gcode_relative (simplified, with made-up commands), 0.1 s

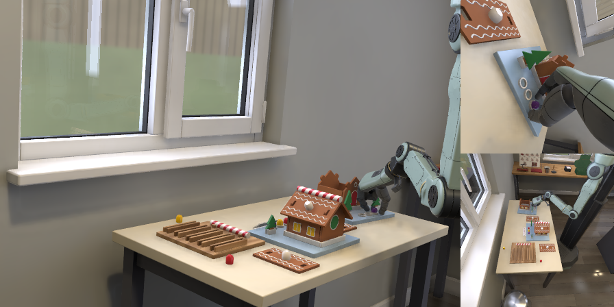R 185 -492 33, -23 -42 -88, 87 -49 1, 17, tips 19 32 149, 20 82 150, 8 53 82, -13 49 74. Base. Camera 524 1464 501, 8 -98 -17, -99 -9 8

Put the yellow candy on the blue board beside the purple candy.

M100 (ring) 0.0 0.3 1.0
